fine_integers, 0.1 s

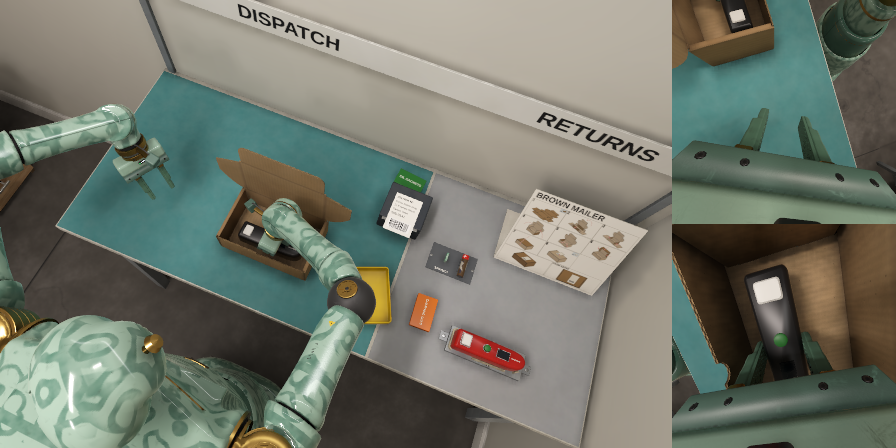R 507 0 36, 0 21 -98, 100 -1 0, 47. L 485 288 154, -19 -34 -92, -87 49 0, 42. Base. Camera 156 -278 1235, 36 11 -93, 39 -92 5
50658,19,3581,-21119,-21005,-2267,4701,48472,28824,15391,14016,-24005,2887,4239,0,0,0

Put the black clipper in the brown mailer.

50641,-13,3557,-21105,-21008,-2231,5914,48467,28802,15419,14016,-24007,2885,4239,8,-20,-3
